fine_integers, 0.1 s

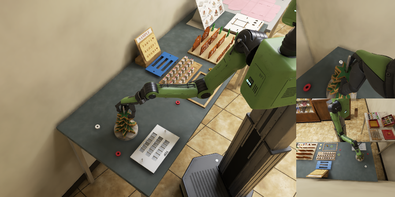R 623 -234 146, 29 30 -91, 76 -65 3, 26, tips 17 19 107, 16 74 108, 6 45 63, -10 42 56. Base. Camera 668 526 1159, -15 -64 -76, -98 22 1
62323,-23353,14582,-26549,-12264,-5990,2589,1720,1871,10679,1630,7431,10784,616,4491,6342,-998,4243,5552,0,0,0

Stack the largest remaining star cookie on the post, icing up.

62327,-23361,14610,-26626,-12216,-5997,1074,1701,2415,10524,1733,6707,10524,617,4493,6333,-995,4208,5616,-6,0,-1
